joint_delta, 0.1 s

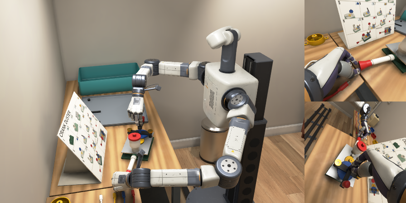R joints 86 38 -81 109 89 -60 1, 497 -21 120, 1 1 -100, 34 94 1, 0, tips 15 39 125, 23 47 125, 7 49 125, -10 42 59, -22 40 53. L joints 55 55 -54 73 114 -59 -8, 614 284 25, -22 -59 -77, -94 35 0, 5, tips 15 -32 124, 16 -60 125, 6 -43 74, -10 -40 66, -21 -39 60. Torso joints 605. Base. Camera 676 1303 926, -16 -88 -45, -98 20 -2

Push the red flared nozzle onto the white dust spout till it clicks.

R490500491497495503495500t501510498i499496499m500498499r500500500l501500501 L502496498495498499500495t500499500i500501500m500499500r500500499l500499500 T499
